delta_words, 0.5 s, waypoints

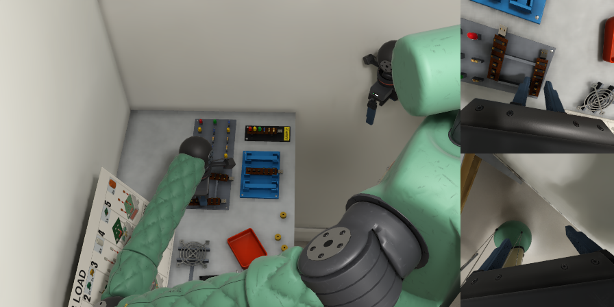R 363 1381 1161, -1 100 0, 68 1 74, 110. L -163 1465 930, 0 100 0, -2 0 -100, 30. Base. Camera 2359, -5 80 59, 100 6 0

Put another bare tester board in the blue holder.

R right 0 L down 20 near 1
